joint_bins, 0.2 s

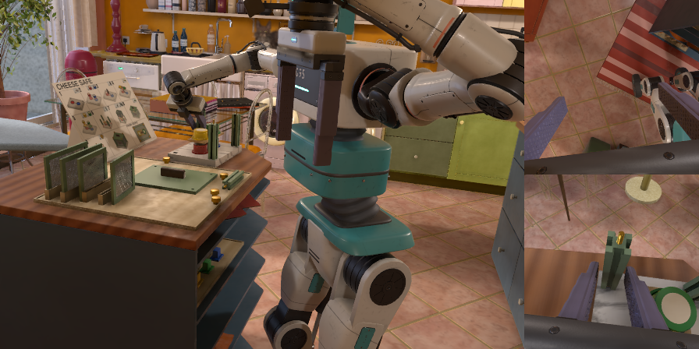R joints 75 95 -93 95 -124 103 132, 211 -712 941, -46 -54 -71, -76 65 0, 37. L joints 150 76 -113 115 -61 116 -137, 310 370 1171, 0 0 -100, 0 -100 0, 128. Torso joints 391. Base. Camera 618 1008 1356, -34 -88 -32, -94 34 5

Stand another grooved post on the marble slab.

128 128 128 128 128 129 128 73 128 128 128 128 128 128 128 255 128 128 128 128
